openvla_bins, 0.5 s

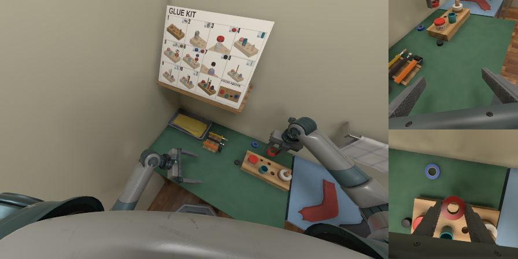R 442 123 751, 5 50 86, 88 39 -28, 51. L 16 202 692, 76 32 57, 10 81 -58, 127. Base. Head 6 54. Camera 799, 0 -58 -81

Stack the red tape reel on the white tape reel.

155 167 93 128 128 128 94 128 128 128 128 128 128 253 128 128 128 128 128
